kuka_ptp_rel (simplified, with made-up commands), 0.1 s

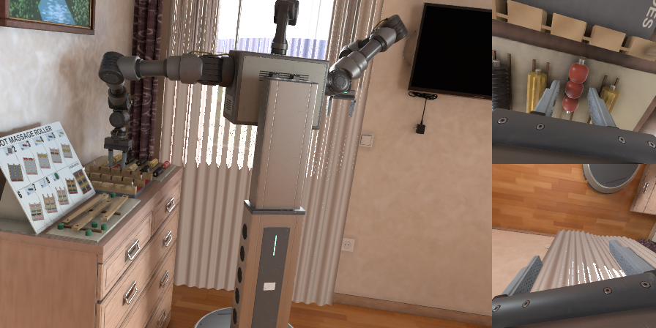R joints -12 132 2 133 -52 21 146, 344 -451 347, 0 0 -100, 0 100 0, 110. L joints 82 71 -122 89 -52 -2 88, 385 577 37, -3 1 -100, 35 94 0, 46. Torso joints 890. Base. Camera -1693 612 601, 93 -28 -24, -26 -96 11

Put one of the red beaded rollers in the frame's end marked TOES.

L: PTP_REL {A1 -0.56, A2 -0.27, A3 0.01, A4 -0.43, A5 0.52, A6 0.07, A7 -0.08}
